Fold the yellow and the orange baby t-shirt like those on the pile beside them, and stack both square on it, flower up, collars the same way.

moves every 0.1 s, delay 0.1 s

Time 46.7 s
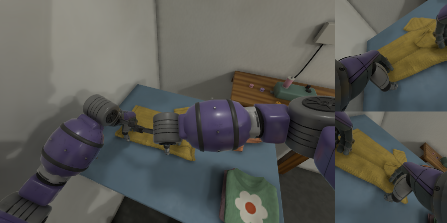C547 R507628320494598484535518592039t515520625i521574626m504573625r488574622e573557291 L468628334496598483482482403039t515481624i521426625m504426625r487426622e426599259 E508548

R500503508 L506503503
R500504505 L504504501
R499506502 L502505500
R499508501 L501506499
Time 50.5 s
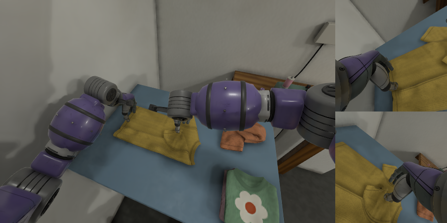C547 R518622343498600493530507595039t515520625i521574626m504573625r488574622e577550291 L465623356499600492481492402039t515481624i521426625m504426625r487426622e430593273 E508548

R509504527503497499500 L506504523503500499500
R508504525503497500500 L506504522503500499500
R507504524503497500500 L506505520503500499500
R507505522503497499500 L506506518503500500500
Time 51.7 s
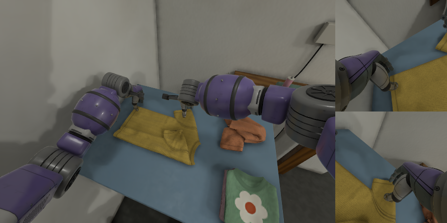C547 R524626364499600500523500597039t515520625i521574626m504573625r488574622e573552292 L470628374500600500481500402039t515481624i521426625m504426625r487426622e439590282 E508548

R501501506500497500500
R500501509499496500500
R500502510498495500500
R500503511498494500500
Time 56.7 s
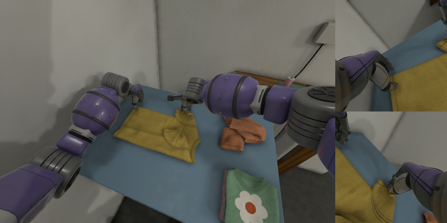C547 R523626366500600501504499600000t514545623i522547625m504550625r488547622e574551292 L470627374500600500481500402039t515481624i521426625m504426625r487426622e439590281 E508548

R494482483503505499500
R493483481504505499500
R492485479504505500500e507493499
R492490479503505500500e505495499
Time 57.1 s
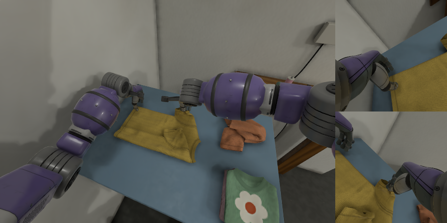C547 R521619358500600507511493599000t513546623i522547625m504550625r488547622e579549291 L470627374500600500481500402039t515481624i521426625m504426625r487426622e439590282 E508548

R493492480503505499500e502498500
R492494480504505499500e500501500
R493495482504505499500e499501500
R494497484503504499500
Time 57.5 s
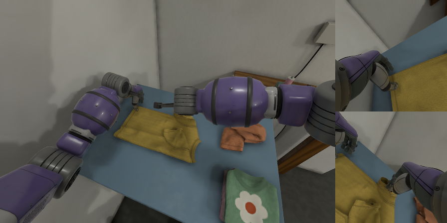C547 R518615350502599512518488598000t513546623i522547625m504550626r488547622e579548291 L470627374500600500481500402039t515481624i521426625m504426625r487426622e439590282 E508548

R495499487502503500500
R497500492
hold
hold
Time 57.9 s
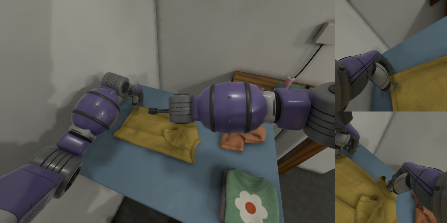C547 R516615347502599514520486597000t513546623i522547625m504550626r488547622e579549291 L470627374500600500481500402039t515481624i521426625m504426625r487426622e439590281 E508548

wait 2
R500500498 L500501502
R499500496500501499500 L501501504
R498500495501501499500 L502502506499500500500
R497501494 L501502507498501500500
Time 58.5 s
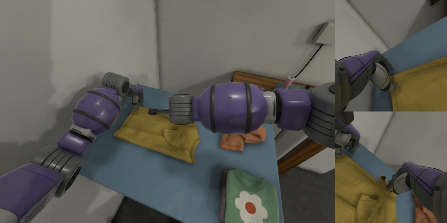C547 R516615346503599514521486597000t513546623i522547625m504550626r488547622e578550291 L470628375500600500481500402039t515481624i521426625m504426625r487426622e440589283 E508548

R497501493501501500500 L501503507
R497501492501502500500 L501504506499501500500
R497500491 L501505504499501500500
R497500491501501499500 L500505503
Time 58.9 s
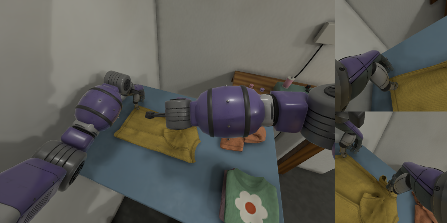C547 R515615343503599515523484596000t513546623i522547625m504550626r488547622e578551291 L471629378500600497479497402039t515481624i521426625m504426625r487426622e441587285 E508548

R497500491502501499500 L500507501
R497501491 L500507501500501501500
R497501492501501500500e497500501 L500507501
R497501493501502500500 L500507501500501500500
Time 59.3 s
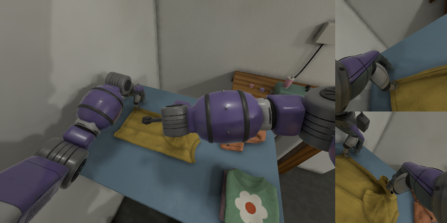C547 R514615339504598517524482596000t513546623i522547625m504550626r488547622e577552291 L471632378499600497478497402039t515481624i521426625m504426625r487426622e442587286 E508548

R497500495 L500506500
R498500495t508538476 L500505500
L500503500
hold
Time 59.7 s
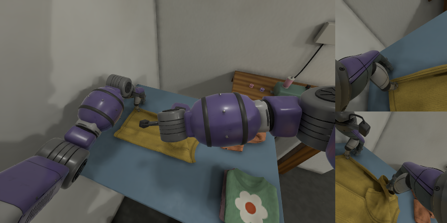C547 R513616337505598518525481595000t513548623i522547625m504552627r488547622e576552291 L471634378499600497478497403039t515481624i521426625m504426625r487426622e443587286 E508548

hold
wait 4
L500500499t500497500i500503500m500503500r500503500
L499500498t500495500i500505500m500504500r500505500
L499501497m500504500r500505500
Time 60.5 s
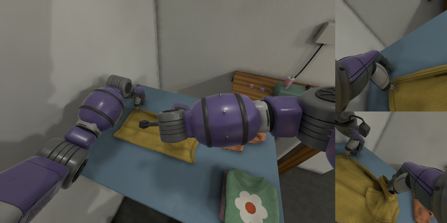C547 R513616337505598518525481595000t513548623i522547625m503552627r488547622e576552291 L471634378499600497478497403036t515479624i521428625m504428625r487428622e442588285 E508548

L499501497t500496500i500505500m500504500r500505500
L499500497t500497500i500505500m500504500r500505500
L499500497t500497500i500505500m500504500r500505500
L499500497501500500500t500497500i500505500m500504500r500505500
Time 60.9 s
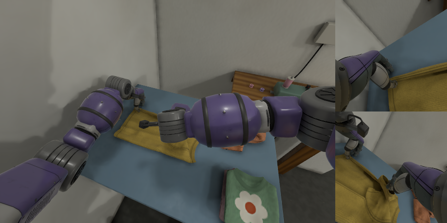C547 R513616337505598518525481595000t513548623i522547625m503552627r488547622e576552291 L470634377499600497478497403026t515474624i521434625m504433625r487434622e441588284 E508548

L499500497t500497500i500505500m500504500r500505500
L499501497t500497500i500505500m500504500r500505500
L499501497t499497500i500505500m500504500r500505500
L499500497t499497500i500505500m500504500r500505500
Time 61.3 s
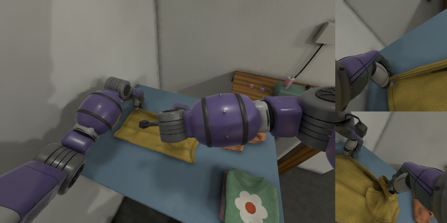C547 R513616337505598518525481595000t513548623i522547625m503552627r488547622e576552291 L470635376499600498478498403017t516470624i521440625m504438625r487440622e440590283 E508548

L499500497t500497500i500505500m500504500r500505500
L499500497t500497501i500506500m500504501r500505500
L499501497t500497501i500506500m500504501r500505500
Lt500496500i500506499m500505500r500506500
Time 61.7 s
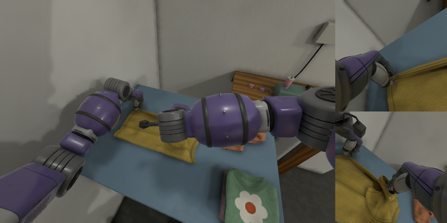C547 R513616337505598518525481595000t513548623i522547625m503552627r488547622e576552291 L470634374499600498478498403007t515467624i521446626m504442626r487446622e440590282 E508548

L500501499t500494500i500506499m500506500r500506500
Lt500494500i500505499m500506500
Lt500494500m500506500
Lt500495499i500503499m500502499
